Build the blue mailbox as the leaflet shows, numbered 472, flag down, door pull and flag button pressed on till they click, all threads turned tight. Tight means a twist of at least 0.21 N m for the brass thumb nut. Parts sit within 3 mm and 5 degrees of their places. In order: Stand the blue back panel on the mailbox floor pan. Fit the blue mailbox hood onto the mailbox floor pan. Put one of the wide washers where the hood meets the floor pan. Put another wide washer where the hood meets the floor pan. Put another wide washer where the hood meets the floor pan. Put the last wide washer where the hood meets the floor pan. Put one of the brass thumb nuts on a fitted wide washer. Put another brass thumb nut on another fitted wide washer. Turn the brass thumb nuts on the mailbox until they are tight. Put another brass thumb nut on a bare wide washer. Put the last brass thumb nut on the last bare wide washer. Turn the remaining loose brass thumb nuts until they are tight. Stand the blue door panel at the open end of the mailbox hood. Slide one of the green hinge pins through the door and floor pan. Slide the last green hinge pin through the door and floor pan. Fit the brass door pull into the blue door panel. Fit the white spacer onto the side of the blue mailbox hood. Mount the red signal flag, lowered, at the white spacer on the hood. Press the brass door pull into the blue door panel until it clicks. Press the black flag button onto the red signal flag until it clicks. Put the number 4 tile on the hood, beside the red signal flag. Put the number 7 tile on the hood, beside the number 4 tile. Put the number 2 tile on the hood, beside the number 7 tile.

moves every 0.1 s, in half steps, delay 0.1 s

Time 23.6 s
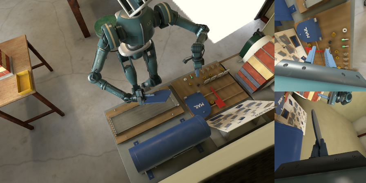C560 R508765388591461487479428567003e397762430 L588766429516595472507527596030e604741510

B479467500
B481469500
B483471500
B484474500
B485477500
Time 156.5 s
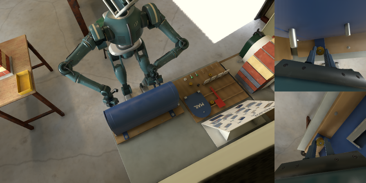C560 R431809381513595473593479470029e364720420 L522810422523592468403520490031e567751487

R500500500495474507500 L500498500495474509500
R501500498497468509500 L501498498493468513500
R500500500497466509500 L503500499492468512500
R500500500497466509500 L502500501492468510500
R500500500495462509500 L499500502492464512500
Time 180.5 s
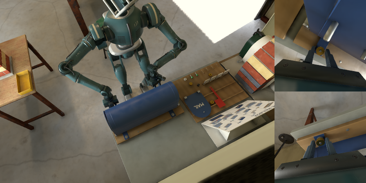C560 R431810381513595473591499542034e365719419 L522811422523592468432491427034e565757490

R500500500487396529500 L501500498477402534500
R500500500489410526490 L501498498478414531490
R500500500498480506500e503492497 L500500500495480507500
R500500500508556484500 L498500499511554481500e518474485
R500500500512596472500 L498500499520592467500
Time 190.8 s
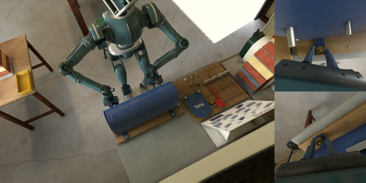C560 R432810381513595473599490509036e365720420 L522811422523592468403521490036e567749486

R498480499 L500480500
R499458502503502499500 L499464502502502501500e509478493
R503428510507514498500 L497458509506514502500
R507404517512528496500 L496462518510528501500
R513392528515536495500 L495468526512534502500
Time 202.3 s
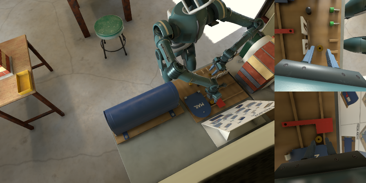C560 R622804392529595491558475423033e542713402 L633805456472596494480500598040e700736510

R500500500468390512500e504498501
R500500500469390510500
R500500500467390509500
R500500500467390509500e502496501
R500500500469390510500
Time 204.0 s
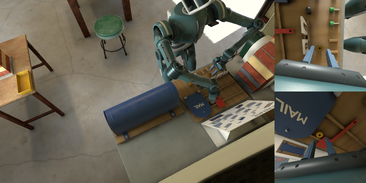C560 R622804392529595491528500596033e542714402 L633805456472596494480500598040e700736510

R501534503 L499538502500504500500
R499540502 L500538500
R500536500 L500530500
R500528500 L500522500
R500516500 L500512500
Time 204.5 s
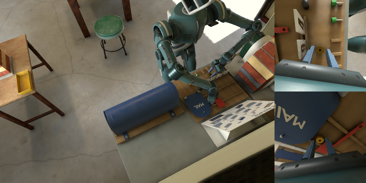C560 R622813393529595492528500596033e544719402 L633814456472596495482500598040e699740509

Le499494496
hold
R500500500500500500490 L500498500500500500483
hold
hold
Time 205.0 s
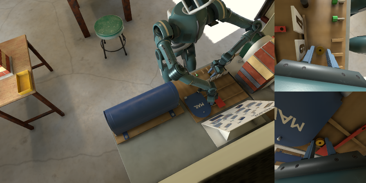C560 R622814392529595491528500596027e545719403 L633815456472596495482500598034e699739509

hold
hold
hold
R500484500 L500484500
R498466499502504501500 L500472500498508499500
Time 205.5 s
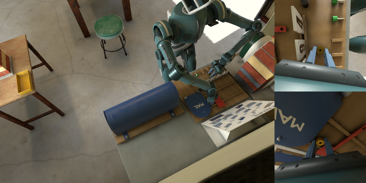C560 R622814393529595492528500596027e544719402 L633815456472596495482500598026e699739509

R486446493506516502500 L500476500488544498500
R472436488510528501500 L500492500475584498500
R461440484515534501500 L498500499468604495500
R457454483515536501500 L498494499468602495500
R455466482514538503500 L491458497480568495500
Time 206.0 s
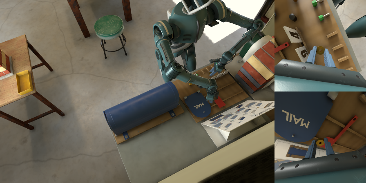C560 R616800390527596494548493588027e535710401 L633811456472596495541516590026e700736508

R456472480514538503500 L483424489494528498500
R454476479514536503500 L468416470501508496500e490466445
R454480479514536503500 L459428449504506495500e475468417
R454486479513538505500 L455446429505508493500e459476400
R454490479511538504500 L457462419507510492500
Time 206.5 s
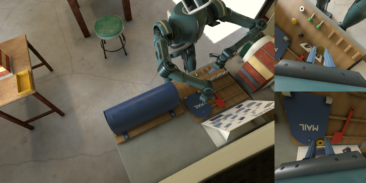C560 R605793385523597497572485568027e527707400 L626795450474597497561518577026e698729497

R456490480511536504500 L461478412508514490500
R455492482511536504500 L463488406508516490500
R456494480511538504500e478488503 L466500405508518490500
R458496481511538504500e478490503 L470510406510522491500
R458496481511538506500 L474520408511524493500
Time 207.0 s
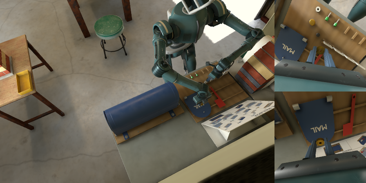C560 R592791379519598501592482534027e518704401 L616789424484598509573506568026e677726467

R457500483511536506500 L477528411512526496500
R459500483509538505500 L481534421511526498500
R460500481509538505500 L486536433510524501500
R459500483508538507500 L490534450507520505500
R461502484510538508500 L494530464505516504500
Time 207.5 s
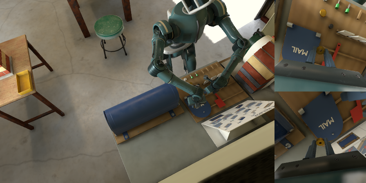C560 R581791375515599504599485499027e512704401 L610797404489597523587498550026e651731454

R461502484508536507500e478514503 L499524480503510503500
R461504484508536507500 L499518491501506503500
R460504486508538507500
R462502487508538507500
R460504486506538506500
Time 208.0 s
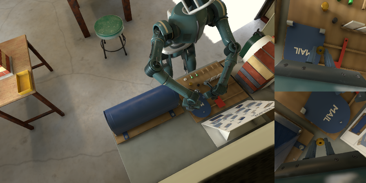C560 R571792370510599508593493464027e507706402 L609801400488596527590499543026e644733453

R464504487506536508500
R477502492504522506500
R493500495
hold
R500500500500500500500 L500500500
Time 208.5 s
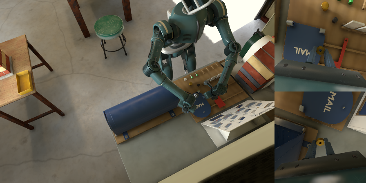C560 R565792368508599510584499446027e506706402 L610801400488596526590499544026e645733453

hold
B500498500
B500494500
R500500500 B500489500
B500484500
B501480500
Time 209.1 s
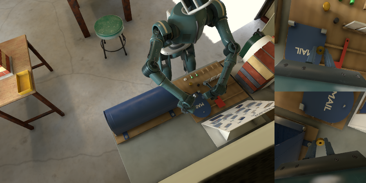C560 R562792367508599510584499446027e502706401 L607801399488596526590499544026e641733451

B501476500
B501472500
B500469500
B500467500
B500465500
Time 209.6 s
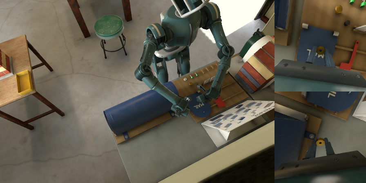C560 R549792360508599510584499446027e489706394 L594801392488596526590499544026e627733445

B501463500
B501462500
B501461500
B501461500
B501462500
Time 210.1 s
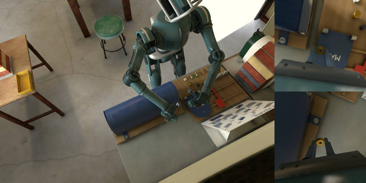C560 R532792352508599510584499446027e471706385 L576801383488596526590499544026e609733436

B501463499
B500465499
B500467500
B501470500
B501473500
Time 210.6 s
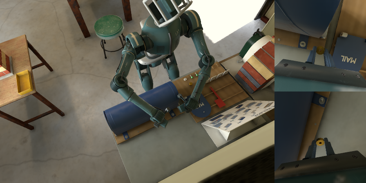C560 R514792343508599510584499446027e454706377 L559801375488596526590499543026e593733427

B501477500
B500480500
B500484500
B500489500
B500494500
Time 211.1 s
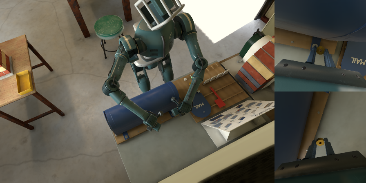C560 R505793338508599510584499446027e446706373 L550801370488596526590499543026e584733423

hold
hold
R483502494503516503500
R468504489506532506500e486508503
R458506487506538508500e480518503
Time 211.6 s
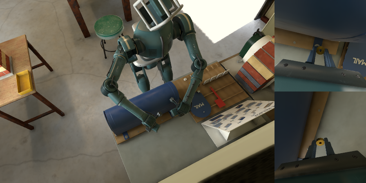C560 R502793337507599511580501440027e444707373 L549801370488596526590499543026e584733423

R460506488505538510500
R460506488505538510500
R460506488505538510500
R459506490505538510500
R461506490505538510500
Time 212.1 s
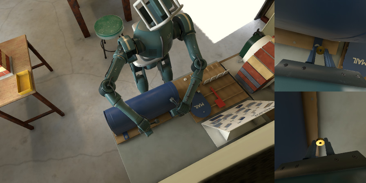C560 R491794334503599514553510416027e440709373 L549801370488596526590499543026e584733423

R461506490505538510500e488510504
R461506490505538510500e485514505
R461506490502538511500
R461504490502536511500
R461506490502536511500
